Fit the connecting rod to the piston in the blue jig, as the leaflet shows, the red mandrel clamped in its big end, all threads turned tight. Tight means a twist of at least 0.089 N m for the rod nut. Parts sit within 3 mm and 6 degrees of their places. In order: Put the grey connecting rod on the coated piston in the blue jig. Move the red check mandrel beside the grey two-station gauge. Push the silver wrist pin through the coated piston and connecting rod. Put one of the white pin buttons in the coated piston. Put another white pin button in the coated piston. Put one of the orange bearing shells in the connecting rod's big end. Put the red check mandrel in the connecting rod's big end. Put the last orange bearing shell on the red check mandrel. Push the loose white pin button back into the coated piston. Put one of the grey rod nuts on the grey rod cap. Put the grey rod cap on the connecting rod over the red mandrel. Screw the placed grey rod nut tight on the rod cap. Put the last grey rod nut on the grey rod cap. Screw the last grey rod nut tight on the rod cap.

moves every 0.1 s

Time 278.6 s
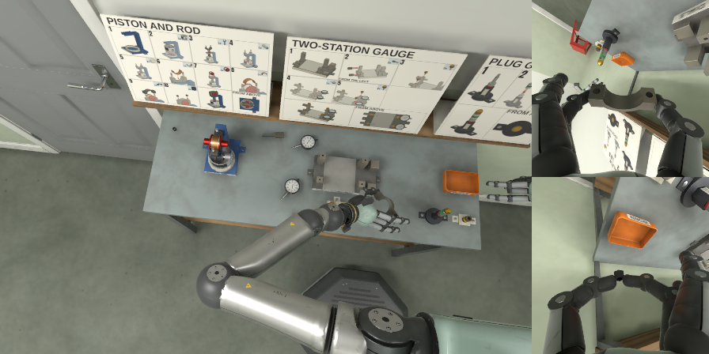C574 R700786320471585544408487464007t500486629i523584642m500511631r477584642e755712223 L594776301584549524459528587079t500552645i523423645m500455646r477422645e475712243

B500548500
Rt500502499m500495497 B500553500
B501556501
B501560501
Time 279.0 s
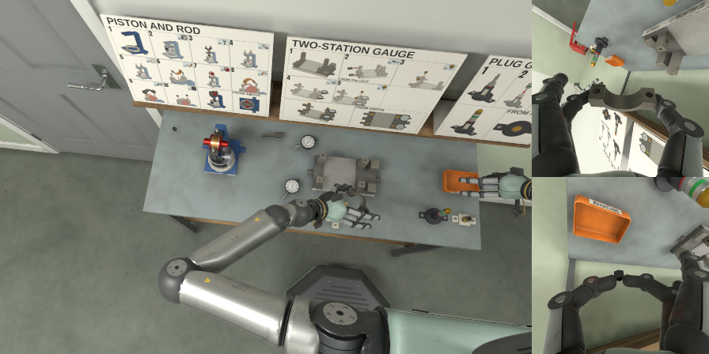C574 R678786323471585544408487464007t500486629i523584642m500510631r477584642e732712226 L572776304584549524459528587079t500552645i523423645m500455646r477422645e453712246

B500563500
B500565500
B500568501
B501569501
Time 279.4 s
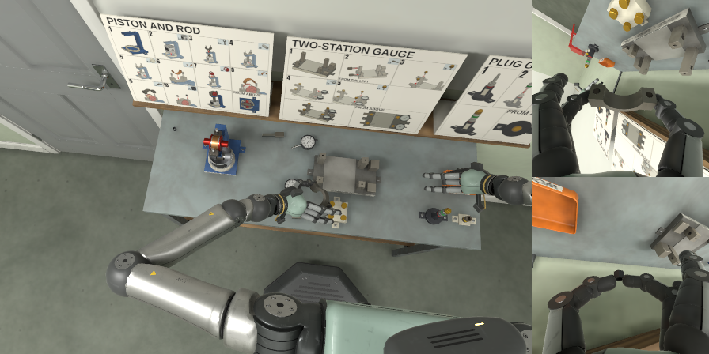C574 R653787327471585544408487464007t500486629i523584642m500510630r477584642e704712230 L547776307584549524459528587079t500552645i523423645m500455646r477422645e424712250

B501571501
B501573500
B500574500
B500573501
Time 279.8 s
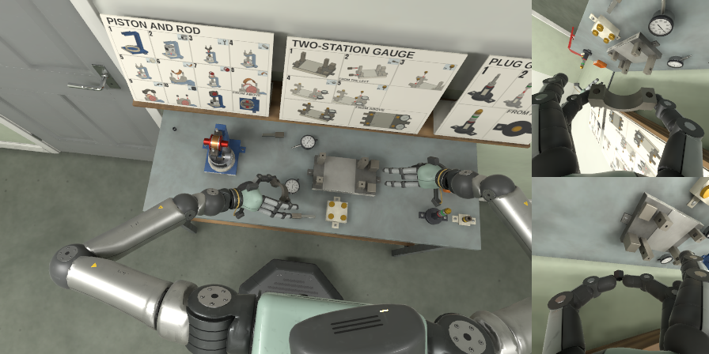C574 R617787332471585544408487464007t500486629i523584642m500510630r477584642e672712235 L511776312584549524459528587079t500552645i523423645m500455646r477422645e392712254

B500572501
B501571501
B501570501
B501569501
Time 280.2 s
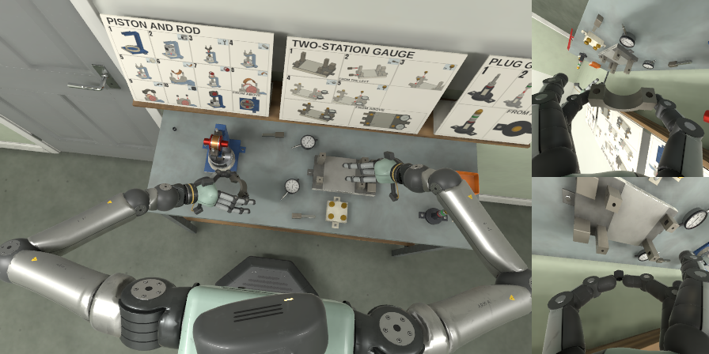C574 R586786336471585544408487463007t500486629i523584642m500510630r477584642e641712240 L480776316584549524458528586079t500552645i523423645m500455646r477422645e361712257

B500566500
B500563500
B500560500
B501557501
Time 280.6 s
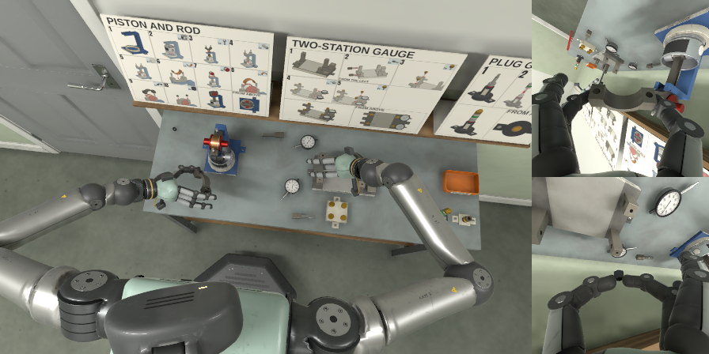C574 R557786340471585544408487463007t500486629i523584642m500510630r477584642e613712243 L451776320584549524458528586079t500552645i523423645m500455646r477422645e333712261

B501552501
B500549500
B500544500
B500540500
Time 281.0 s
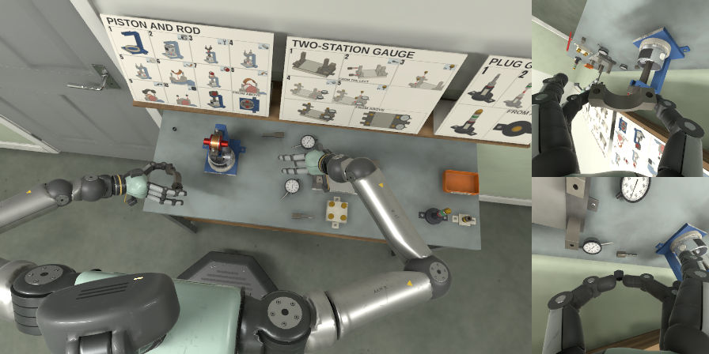C574 R536786343471585544408487463007t500486629i523584642m500510630r477584642e591712246 L430776323584549524458528586079t500552645i523423645m500455646r477422645e312712264

L501499498 B501534501
B500529500
B500523500
B500518500
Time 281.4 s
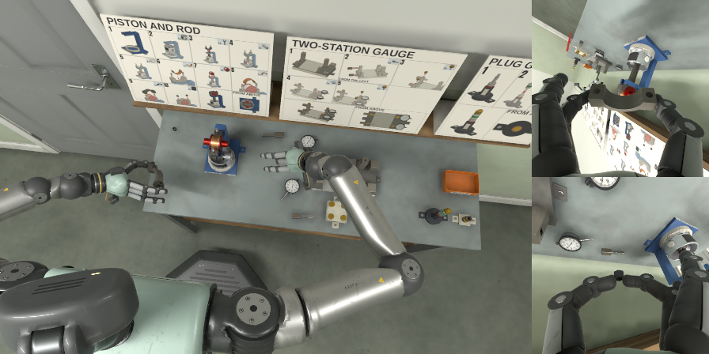C574 R523786344471585544408487463007t500486629i523584642m500510630r477584642e578712248 L416776324584549524458528586079t500552645i523423645m500455646r477422645e299712265

B501512500
B500507500
hold
hold
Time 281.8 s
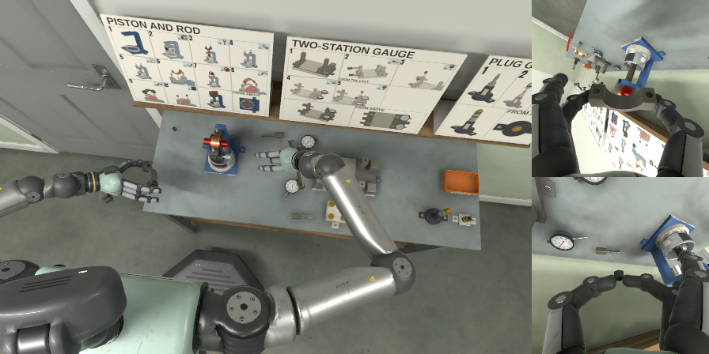C574 R519786345471585544408487463007t500486629i523584642m500510630r477584642e575712249 L413776325584549524458528586079t500552645i523423645m500455646r477422645e295712266

hold
hold
R499499499
hold
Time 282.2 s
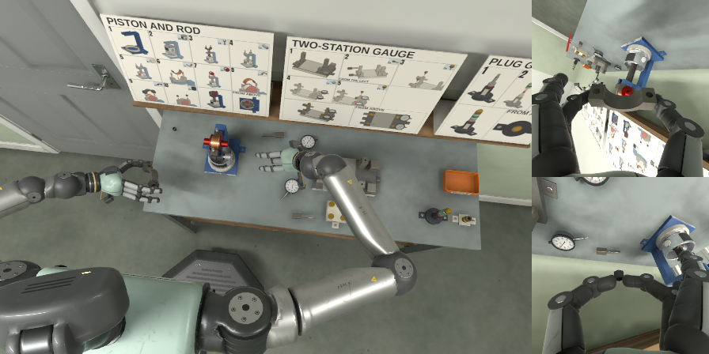C574 R520786345471585544408487463007t500486629i523584642m500510630r477584642e575712249 L414776325584549525458528586079t500552645i523423645m500455646r477422645e295712266

hold
hold
hold
L506497503502502496500
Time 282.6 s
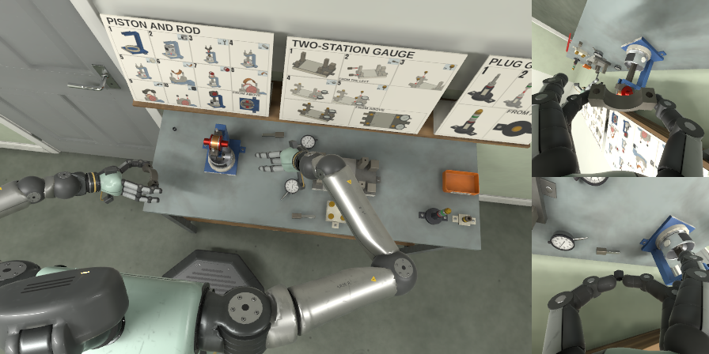C574 R519786345471585544408487463007t500486629i523584642m500510630r477584642e575712249 L414776325584548524459528587079t500552645i523423645m500455646r477422645e295712266

L513496508504505492500
L520494513506508487500
L526492517507510483500
L529492518508511481500
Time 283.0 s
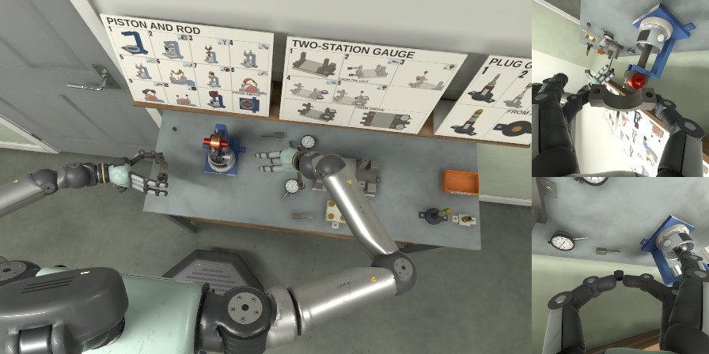C574 R519786345471585544408487463007t500486629i523584642m500510630r477584642e575712249 L422773330593531518473528592079t500552645i523423645m500455646r477422645e300721271

L530492518509510480500
L530491518509509480500
L530491518509509480500
L530491518509508480500
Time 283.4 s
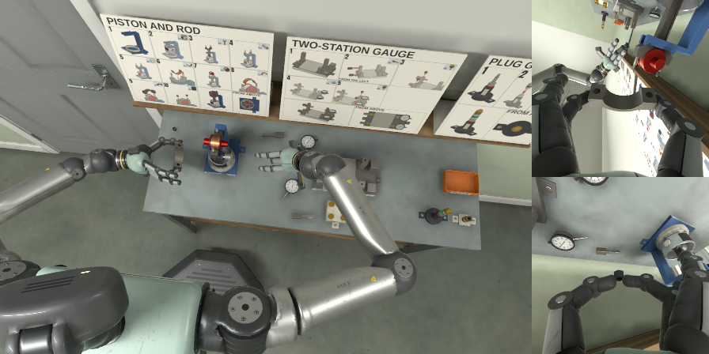C574 R519786345471585544408487463007t500486629i523584642m500510630r477584642e575712248 L437769339600496503498518598079t500552645i523423645m500455646r477422645e313737281

L531492518509507480500
Rt500503498m500496498 L531493518508507481500
L531494518507506482500
L529496516506504486500
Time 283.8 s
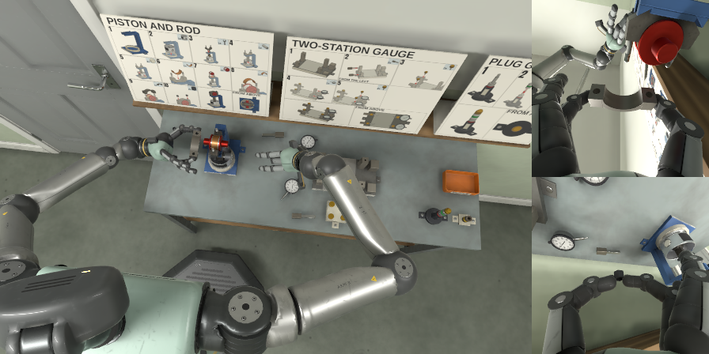C574 R520786345471585544408487463007t500486629i523584642m500510631r477584642e575712248 L450766347594468491511506599079t500552645i523423645m500455646r477422645e334749291

L526499513504502490500
L521501511503501493500
L518502509502501495500
L515501508501501496500
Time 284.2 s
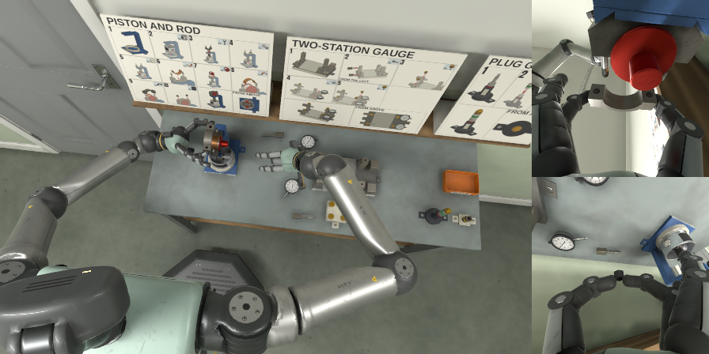C574 R520786345471585544408487463007t500486629i523584642m500510631r477584642e575712248 L459766352591460488514501599079t500552645i523423645m500455646r477422645e350753297

L513502506501500497500
L507501503
hold
hold
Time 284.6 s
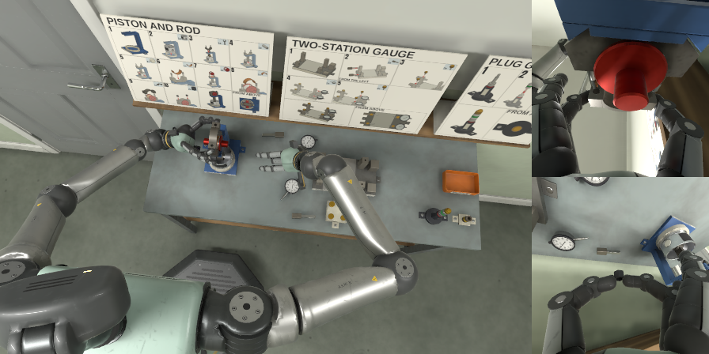C574 R520787345471585544408487463007t500486629i523584642m500510631r477584642e575712248 L463767354590458487514499599079t500552645i523423645m500455646r477422645e357754299

hold
hold
hold
L499501500
L499503500500501499500
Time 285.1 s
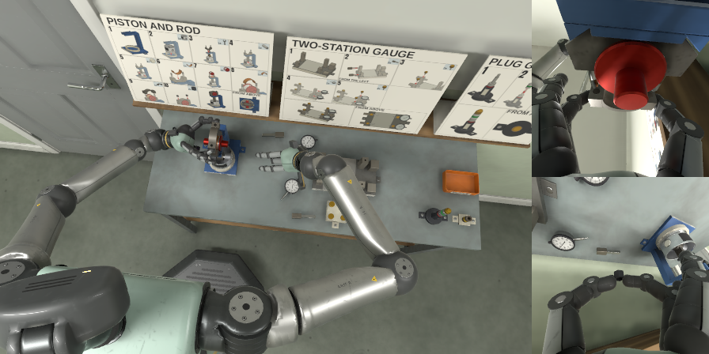C574 R520786345471585544408487463007t500486629i523584642m500510631r477584642e575712248 L463768354590458487514500599079t500552645i523423645m500455646r477422645e357754299

L498504500
L499503499
L499501499
hold
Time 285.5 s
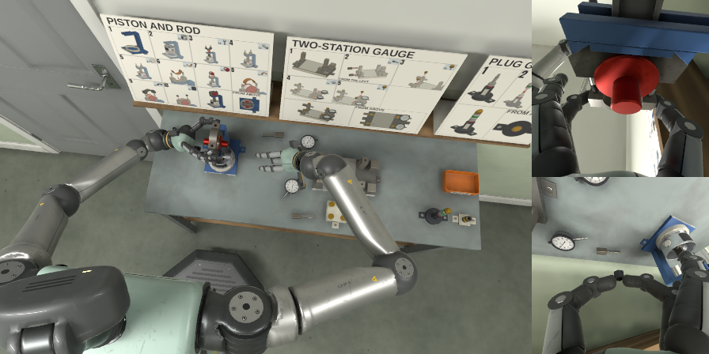C574 R520786345471585544408487463007t500486629i523584642m500510631r477584642e575712248 L463769354589457487514499599079t500552645i523423645m500455646r477422645e359754299

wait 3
L498500498
L498501498499500499500
L498502498
L499502499
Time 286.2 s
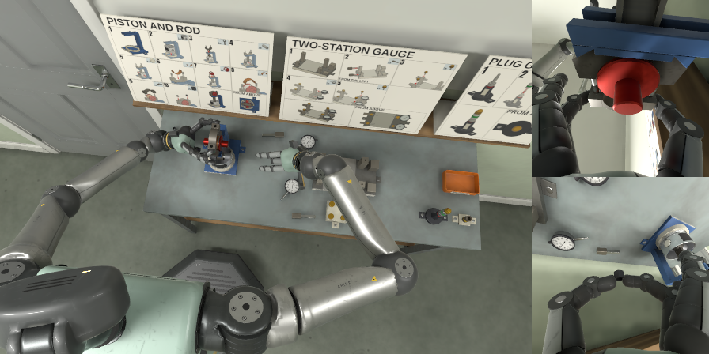C574 R520786345471585544408487463007t500486629i523584642m500510631r477584642e575712248 L462770354589456487514500599079t500552645i523423645m500455646r477422645e359755299

L499502499
L499501499
hold
hold
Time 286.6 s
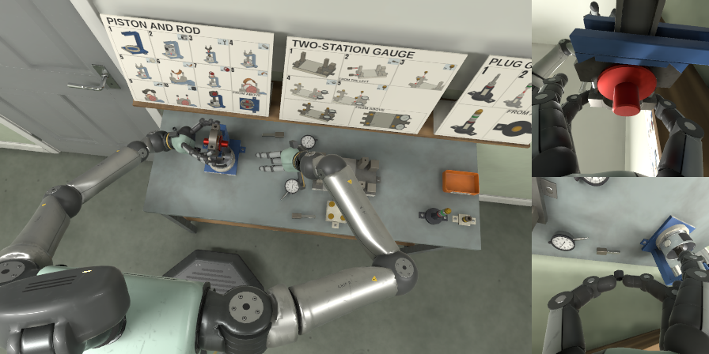C574 R520786345471585544408487463007t500486629i523584642m500510631r477584642e575712248 L462771354589456487514500599079t500552645i523423645m500455646r477422645e360755299

L499499498
hold
L499499499
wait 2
L499501499501500500500
L499504499
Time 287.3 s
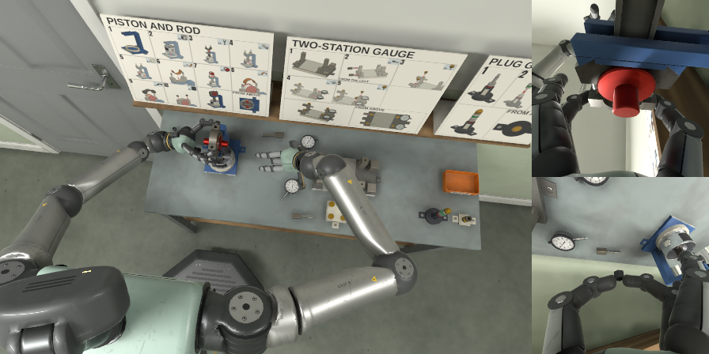C574 R520786345471585544408487463007t500486629i523584642m500510631r477584642e575712248 L462772354589457487514500599079t500552645i523423645m500455646r477422645e360755299

L499505499
L499505499501500500500
L499506499
L499505499
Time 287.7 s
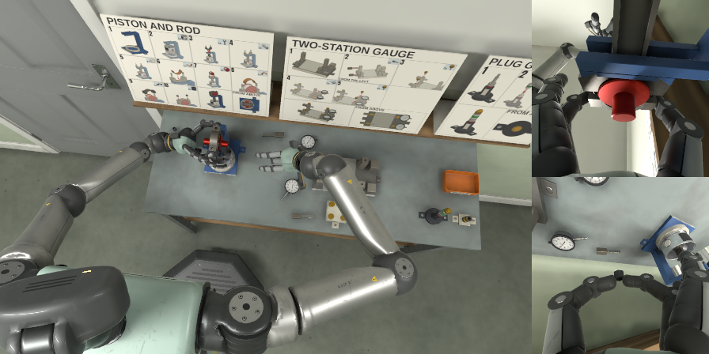C574 R520786345471585544408487463007t500486629i523584642m500510631r477584642e575712248 L462775354589457487514499599079t500552645i523423645m500455646r477422645e363755299

L499505498
L499504498
L499502499
hold
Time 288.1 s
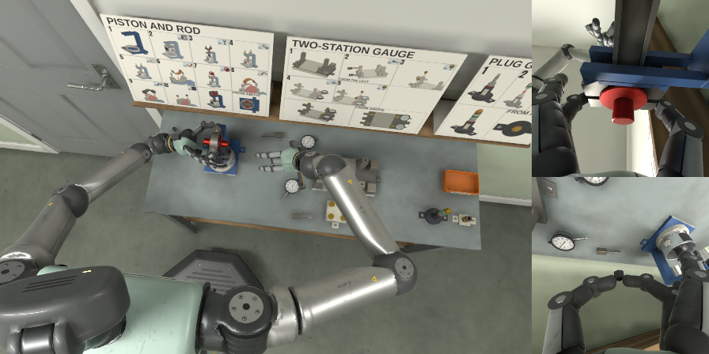C574 R520786345471585544408487463007t500486629i523584642m500510631r477584642e575712248 L462777354589457487514499599079t500552645i523423645m500455646r477422645e364756299

hold
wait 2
L499501498
L499503498
L499503499
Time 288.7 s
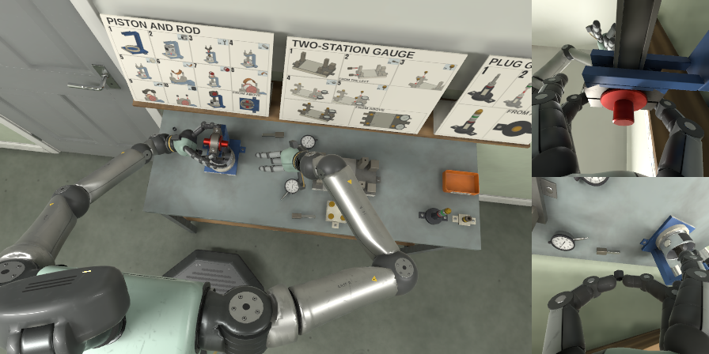C574 R520786345471585544408487463007t500486629i523584642m500510631r477584642e575712248 L462778354589457487514499599079t500552645i523423645m500455646r477422645e365756299

L499503499
L499501499
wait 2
Lt500484500m500525497
Lt500499500m500500501
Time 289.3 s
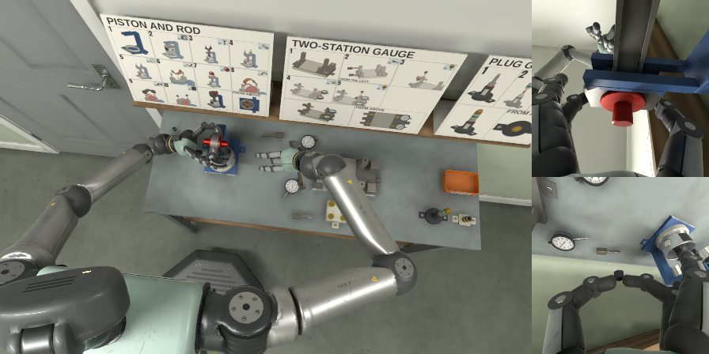C574 R520786345471585544408487463007t500486629i523584642m500510631r477584642e575712248 L462779354589457487514499599080t500552645i523423645m500455646r477422645e366756299

Lt500501500m500499500
hold
Lt500501500m500500499
Lt500501500
Lt500505501i500498499m500496500r500498499
Lt500510500i500488494m500490500r500487493
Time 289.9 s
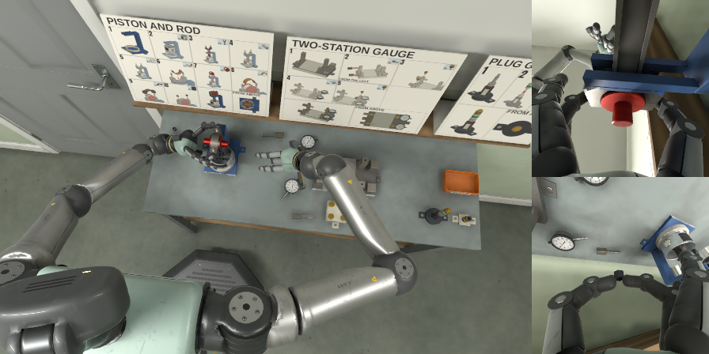C574 R520786345471585544408487463007t500486629i523584642m500510631r477584642e575712248 L462779354589457487514499599085t500555645i523423645m500452646r477422645e366756299

Lt500510500i500486492m500489500r500483490
Lt500506499i500483490m500493500r500483489
Lt500502499i500485490r500488491
Lt500499499i500489492r500491493
